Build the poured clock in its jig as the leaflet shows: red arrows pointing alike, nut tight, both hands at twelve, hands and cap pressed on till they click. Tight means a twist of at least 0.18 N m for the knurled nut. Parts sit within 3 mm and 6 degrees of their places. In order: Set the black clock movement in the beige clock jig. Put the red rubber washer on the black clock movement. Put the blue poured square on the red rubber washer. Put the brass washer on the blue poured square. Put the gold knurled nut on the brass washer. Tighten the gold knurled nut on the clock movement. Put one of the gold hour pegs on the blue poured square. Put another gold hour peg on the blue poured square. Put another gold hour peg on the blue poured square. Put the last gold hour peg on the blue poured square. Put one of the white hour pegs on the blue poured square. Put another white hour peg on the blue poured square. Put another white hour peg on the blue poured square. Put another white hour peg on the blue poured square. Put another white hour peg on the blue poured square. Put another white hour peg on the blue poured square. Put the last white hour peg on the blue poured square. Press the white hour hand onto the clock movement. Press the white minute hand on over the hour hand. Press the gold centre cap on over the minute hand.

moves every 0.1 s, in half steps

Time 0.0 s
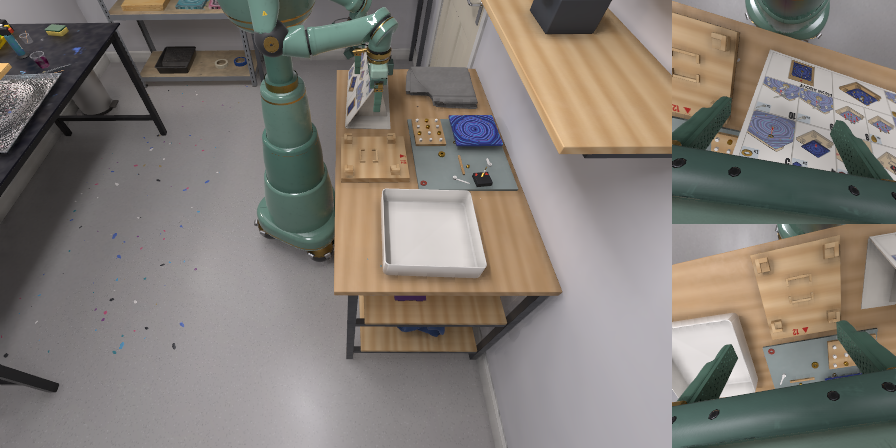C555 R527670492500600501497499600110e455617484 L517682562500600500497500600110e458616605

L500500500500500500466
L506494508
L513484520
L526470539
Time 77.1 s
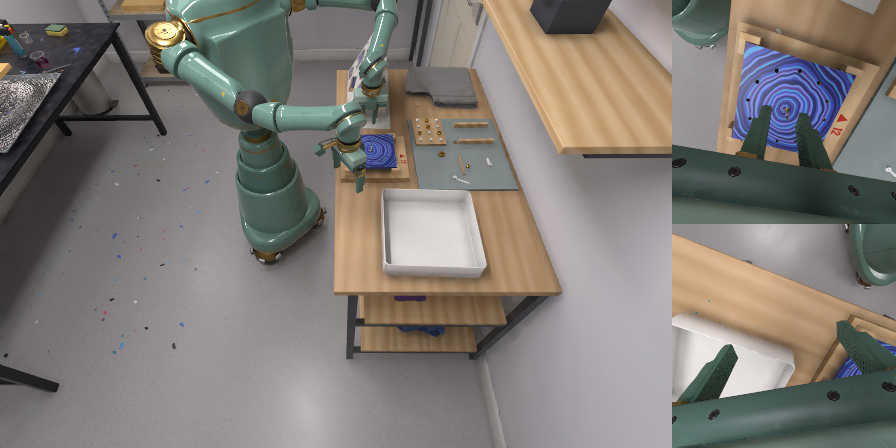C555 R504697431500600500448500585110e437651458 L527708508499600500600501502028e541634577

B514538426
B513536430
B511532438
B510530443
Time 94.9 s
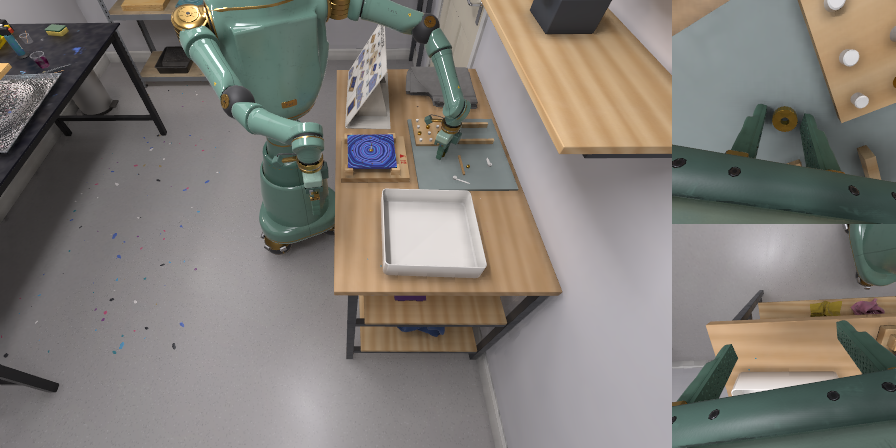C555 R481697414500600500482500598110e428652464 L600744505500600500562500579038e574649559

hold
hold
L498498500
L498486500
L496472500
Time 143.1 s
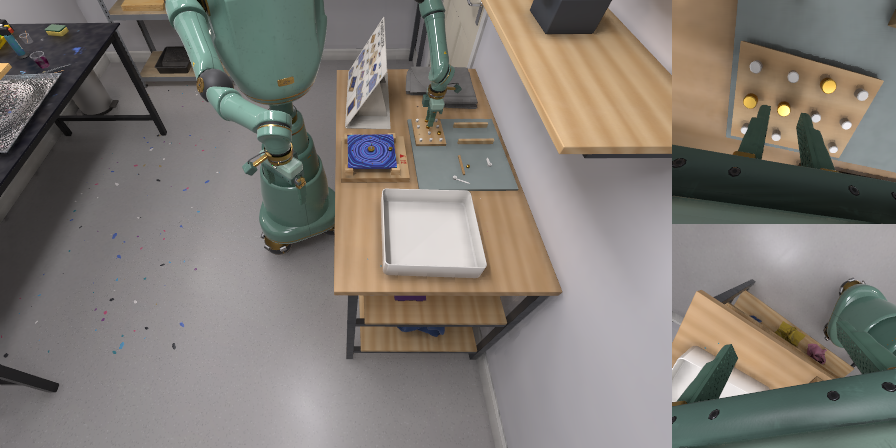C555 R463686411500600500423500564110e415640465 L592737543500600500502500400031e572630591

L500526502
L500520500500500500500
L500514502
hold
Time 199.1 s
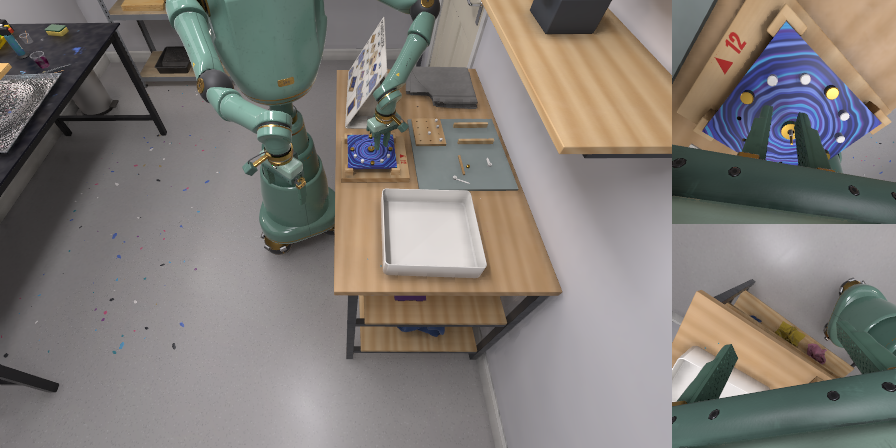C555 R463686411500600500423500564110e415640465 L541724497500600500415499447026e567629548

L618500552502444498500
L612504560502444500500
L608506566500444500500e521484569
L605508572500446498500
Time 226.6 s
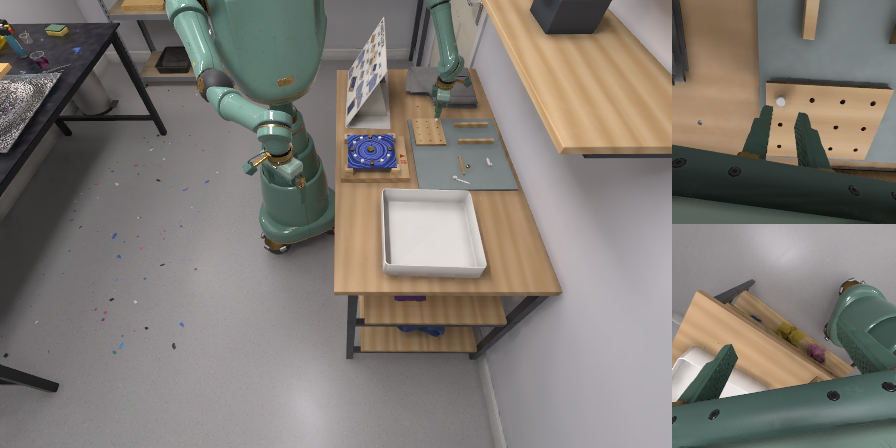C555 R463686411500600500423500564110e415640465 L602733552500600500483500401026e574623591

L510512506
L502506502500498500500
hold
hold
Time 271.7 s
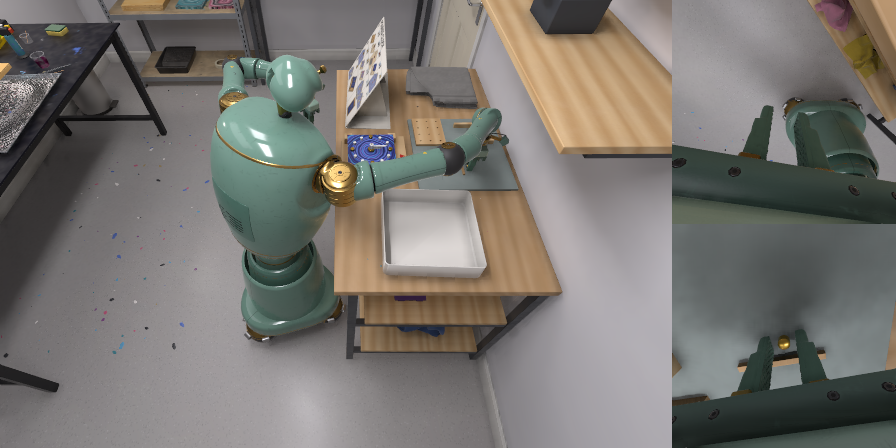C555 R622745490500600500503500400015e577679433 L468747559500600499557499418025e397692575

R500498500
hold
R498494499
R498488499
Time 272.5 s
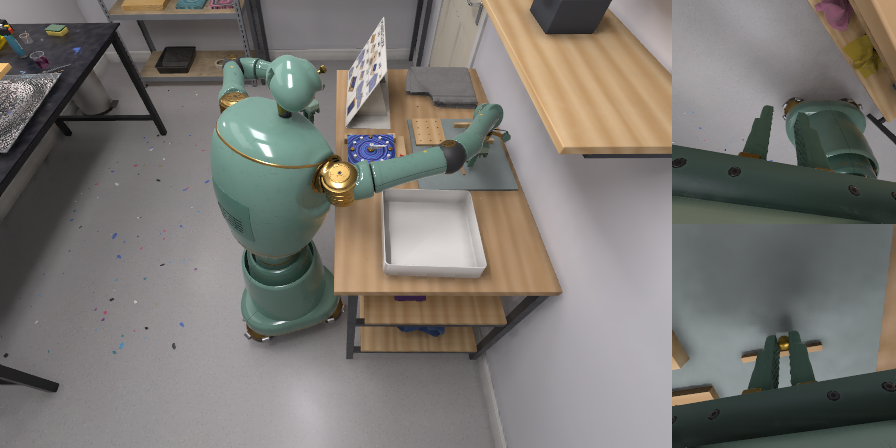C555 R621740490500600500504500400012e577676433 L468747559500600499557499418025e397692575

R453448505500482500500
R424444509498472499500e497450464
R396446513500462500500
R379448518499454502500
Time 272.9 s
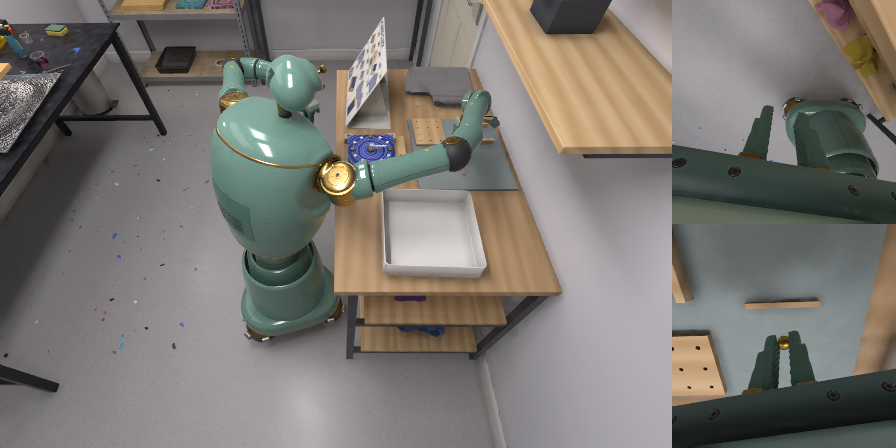C555 R606729492501600500523500403012e576667425 L468747559500600499557499418025e397692575

R374456520499450502500
R371462523499446502500
R365466522499444502500
R365472522499442502500
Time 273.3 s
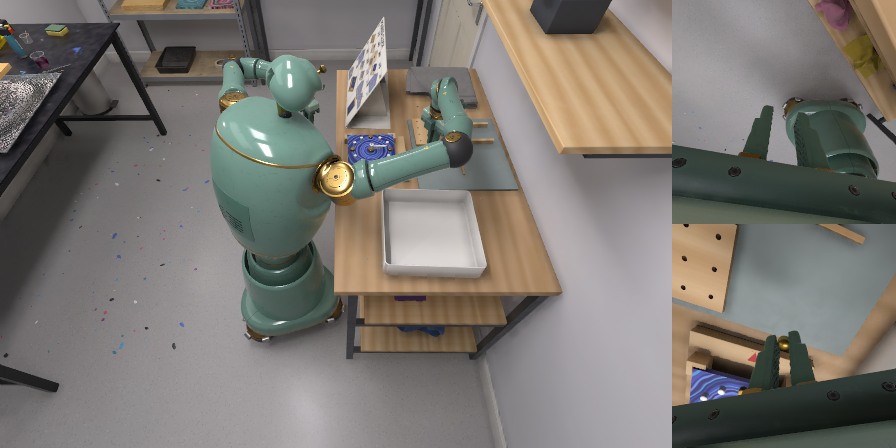C555 R579721496501600500558499419012e575661424 L468747559500600499557499418025e397692575

R367478521499444502500
R371484518499448502500
R378490515499454502500
R388496512499460502500
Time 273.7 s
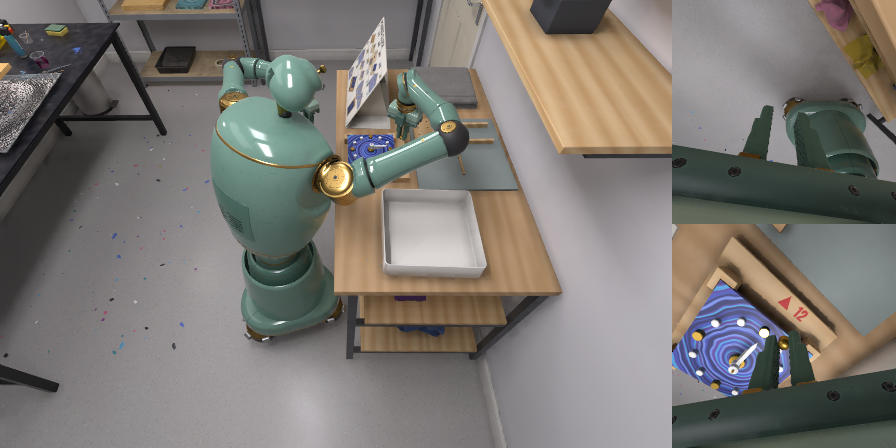C555 R553717500501600500584499446012e572657430 L468747559500600499557499418025e397692575

R401502511499466502500
R414506507499474502500
R427512506501480503500
R443516504501484503500
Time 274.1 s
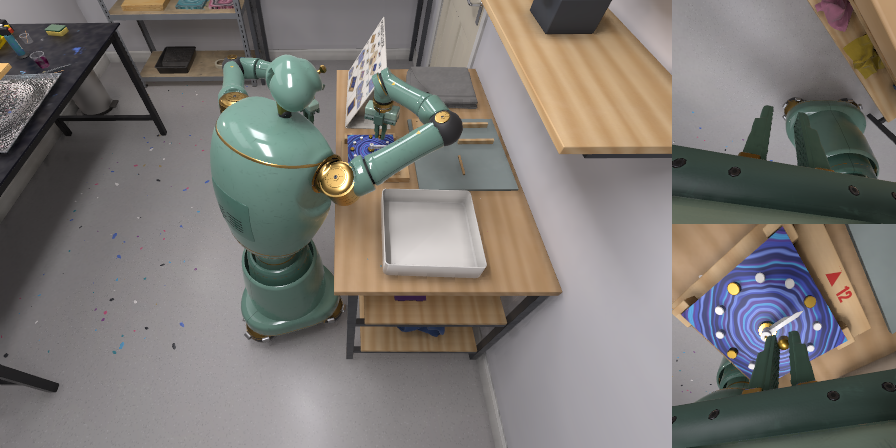C555 R534719502501600500593499464012e570656439 L468747559500600499557499418025e397692575

R463520501499490502500
R483524500499494502500
R494518500
R498508499
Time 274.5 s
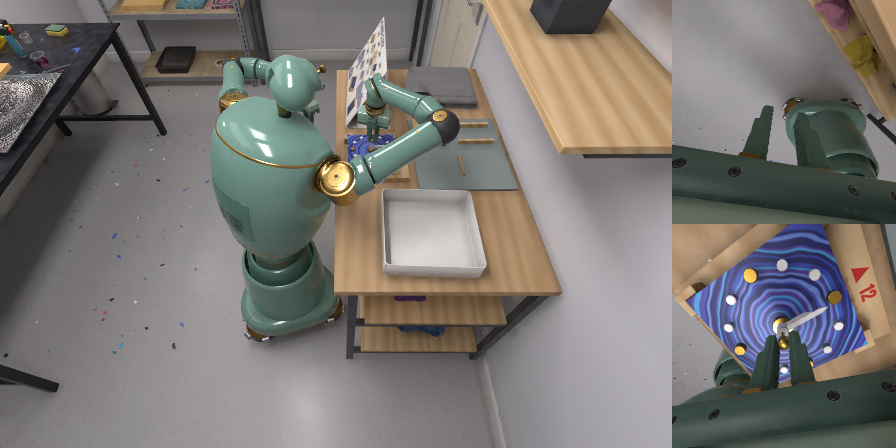C555 R530723502500600499595500469012e569658442 L468747559500600499557499418025e397692575

hold
hold
R500502500
R500504500
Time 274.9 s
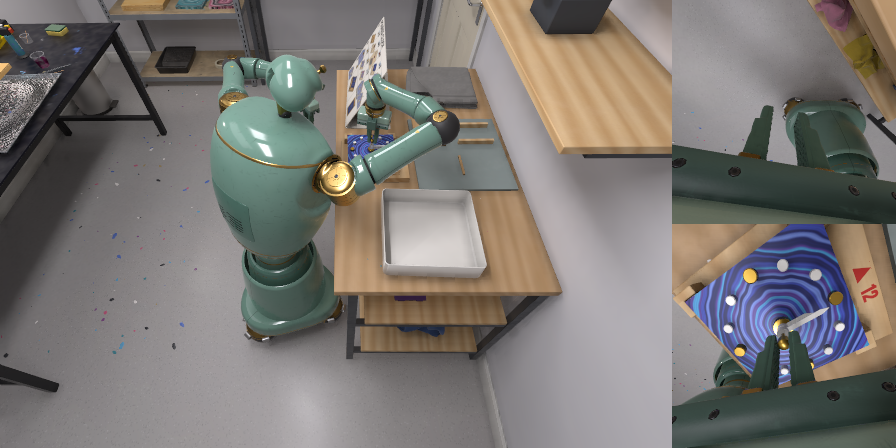C555 R530724502500600499595500469012e569658442 L468747559500600499557499418025e397692575

R500506500
R498508499
R498508499
R500508500e497494501
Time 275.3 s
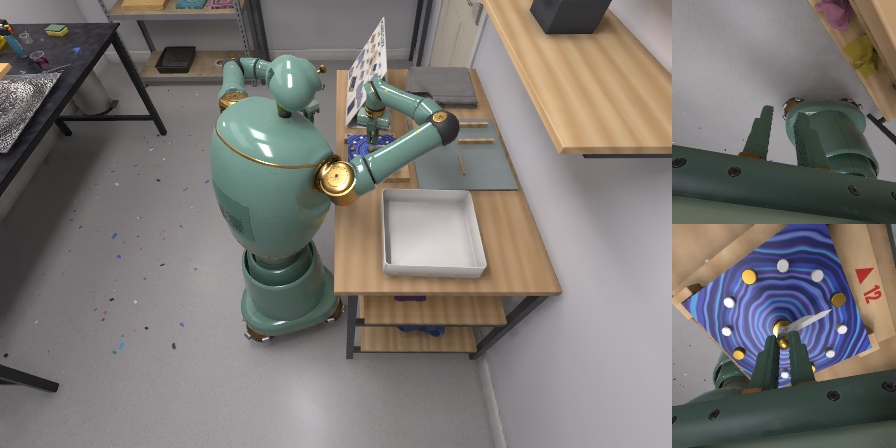C555 R529725502500600500595500469012e570659443 L468747559500600499557499418025e397692575

R500506500e497494501
R498506499e499500502
R501510498e502506501
R501508498e502506501
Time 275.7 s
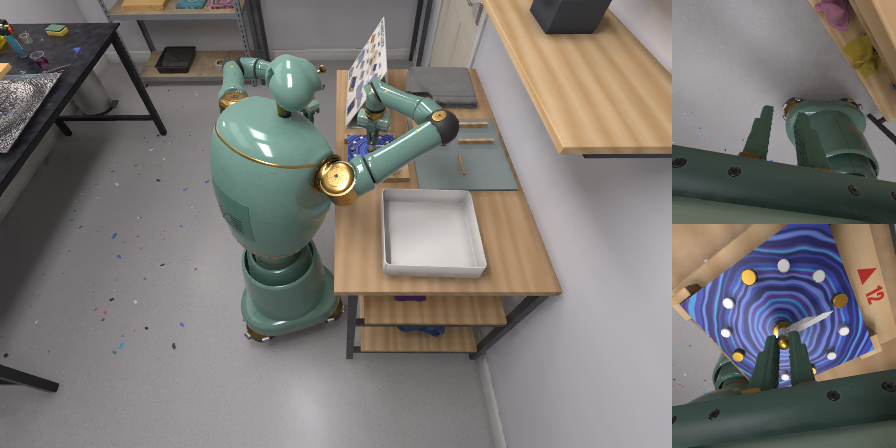C555 R529726502500600500595500469012e569659443 L468747559500600499557499418025e397692575

R501510498
hold
hold
R501504498
R501500498
R501498498
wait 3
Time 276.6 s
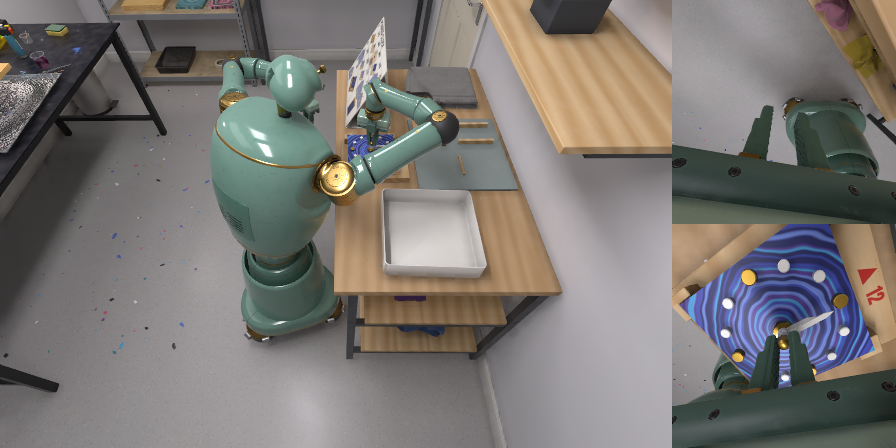C555 R529727502500600500595500469012e569659443 L468747559500600499557499418025e397692575

hold
R501500498
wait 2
R501500498500500500540
R501500498500500500540
R501500498500500500540
R498500499501500498540
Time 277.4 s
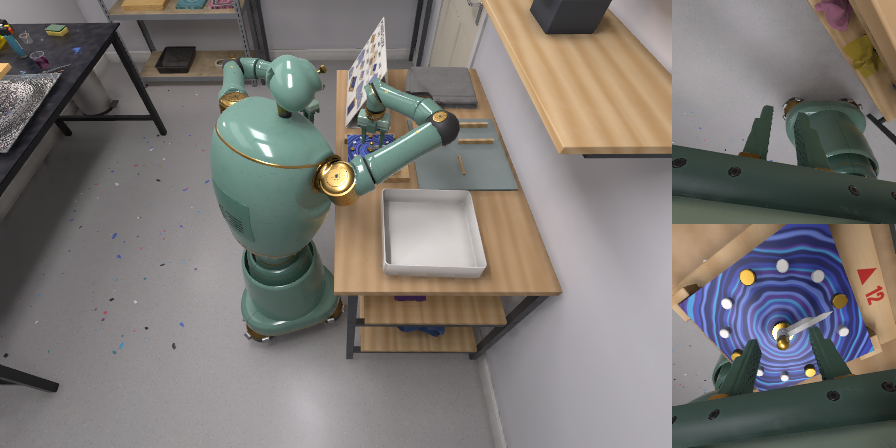C555 R530727502500600500595500469054e570659442 L468747559500600499557499418025e397692575

R498500499501500498540
R498498499500500500528
R500498500
hold
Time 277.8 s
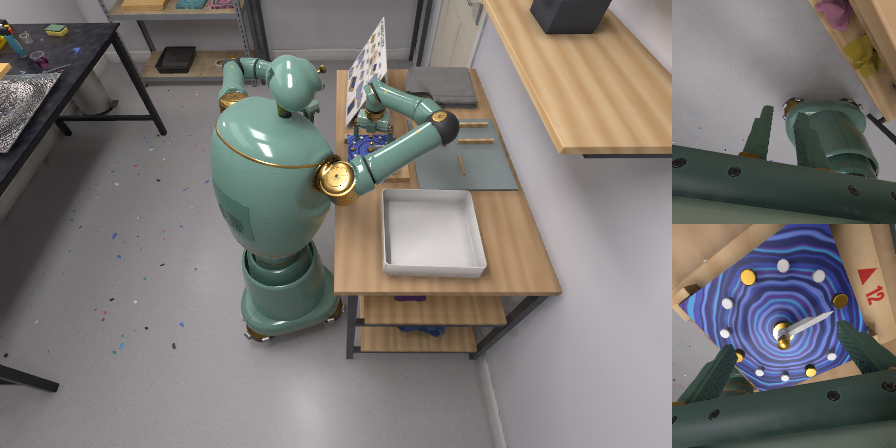C555 R529727502500600500595500469110e569659443 L468747559500600499557499418025e397692575

R498492499
R499476497
R501458503
R503444510
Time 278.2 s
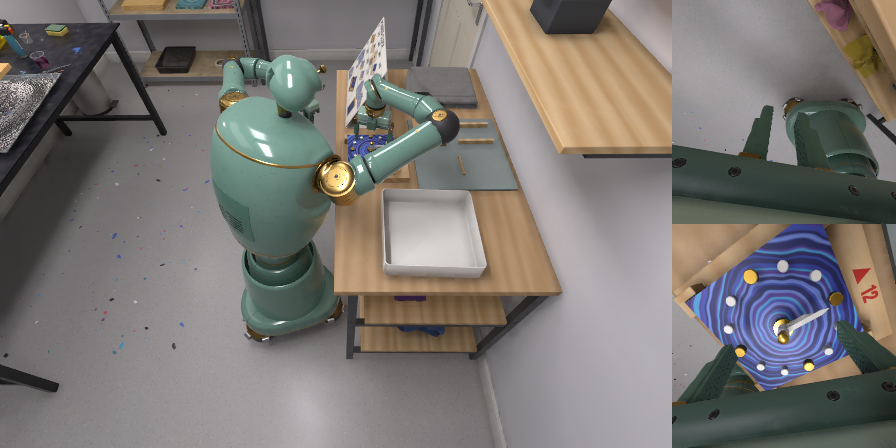C555 R530722502500600500595500469110e569657442 L468747559500600499557499418025e397692575

R504436517
R507438520
R507444520
R506452517
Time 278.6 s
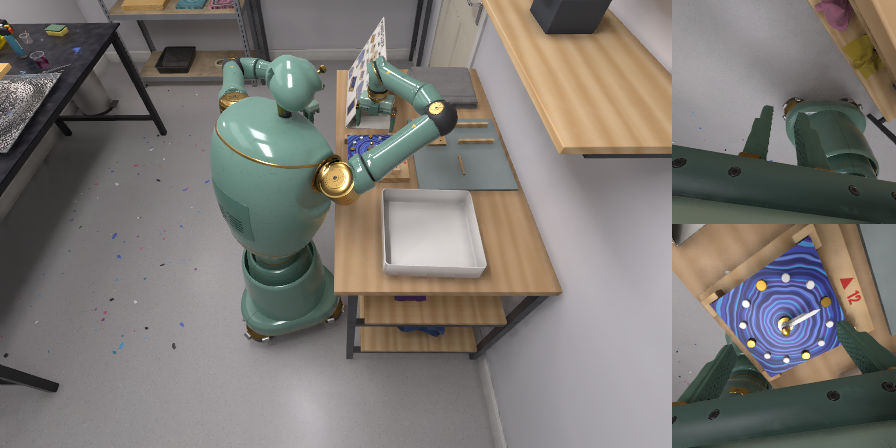C555 R531709506500600500595500469110e566650442 L468747559500600499557499418025e397692575

R505464515
R503472510
R500482506
hold
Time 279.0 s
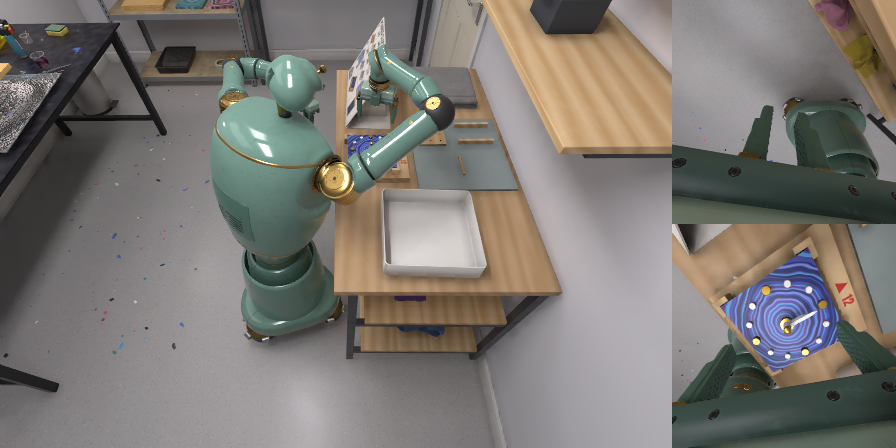C555 R532703509500600500595500469110e563647444 L468747559500600499557499418025e397692575

R500498500
hold
hold
hold
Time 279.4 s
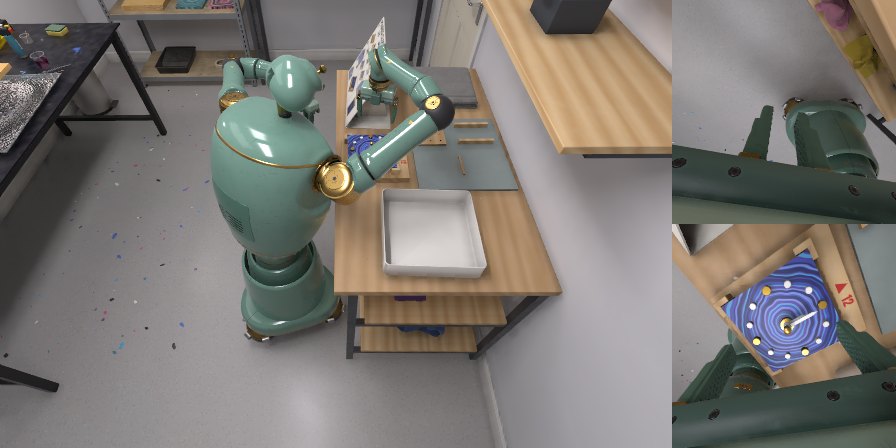C555 R532703509500600500595500469110e563647444 L468747559500600499557499418025e397692575

hold
hold
hold
hold
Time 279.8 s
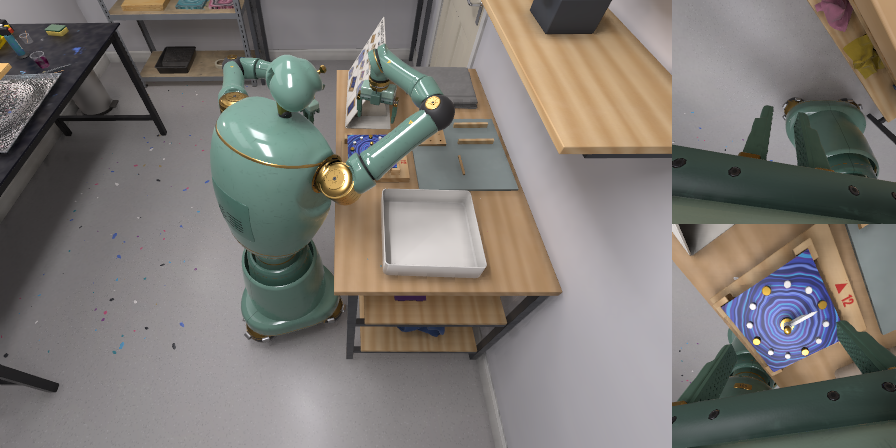C555 R532703509500600500595500469110e563647444 L468747559500600499557499418025e397692575

done
